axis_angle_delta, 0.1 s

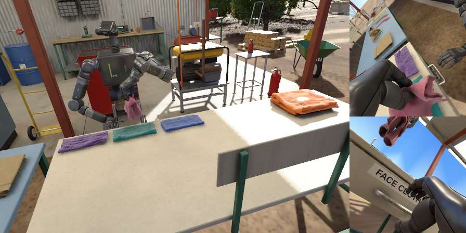R 408 -134 699, 90 0 -44, 44 0 90, 65, tips 15 7 124, 21 87 125, 4 87 125, -12 87 122, -27 85 110. L 533 24 1012, 0 -2 -100, 0 100 -2, 0, tips 14 -36 123, 21 -50 125, 4 -51 127, -13 -48 122, -28 -49 109. Base. Camera 1762 17 1516, -85 20 -48, 26 96 -6

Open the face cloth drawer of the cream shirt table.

right position: 0.1 0.8 -0.7; rotation: 0.09 -0.98 -0.17 3.9; gripper: 6.5; thumb: 0.0 -0.1 0.0; index: 0.0 0.1 0.0; middle: 0.0 0.0 0.0; little: -0.1 0.4 -0.1
left position: 0.0 0.0 0.0; gripper: 0.0; thumb: 0.7 -4.0 -2.3; index: -0.4 2.6 -1.5; middle: 0.1 1.6 -0.9; ring: 0.0 0.0 0.0; little: 0.0 -0.1 0.0
base: 0.0 0.0 0.0
